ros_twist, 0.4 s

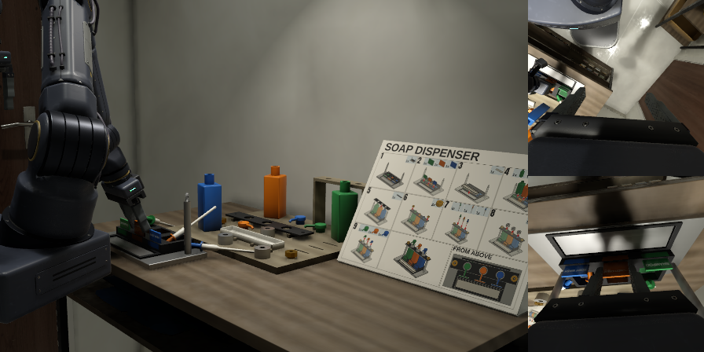R 418 -102 843, 36 -19 -91, 48 88 0, 45. L 311 231 1123, 0 0 -100, 0 100 0, 110. Base. Camera -790 -903 1192, 92 37 -16, 37 -93 0

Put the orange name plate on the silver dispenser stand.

right_twist: {linear: {x: 0.000, y: 0.001, z: -0.017}, angular: {x: 0.00, y: 0.00, z: 0.00}}
right_gripper: {position: 0.041}
left_twist: {linear: {x: 0.000, y: 0.000, z: 0.000}, angular: {x: 0.00, y: 0.00, z: 0.00}}
left_gripper: {position: 0.110}
cmd_vel: {linear: {x: 0.000, y: 0.000}, angular: {z: 0.000}}
